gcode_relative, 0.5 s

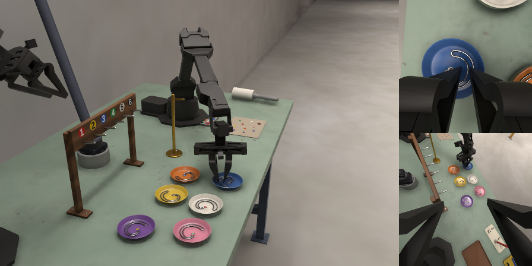R 219 -305 353, 34 58 -74, 94 -26 23, 66. L 416 75 17, 11 -12 -99, -93 -37 -6, 12. Camera 794 -791 586, -42 81 -41, 89 46 1

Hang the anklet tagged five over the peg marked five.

T2 G91 G1 X-1.4 Y-1.2 Z-0.4 A0.0 B0.1 C-0.1 S1.0
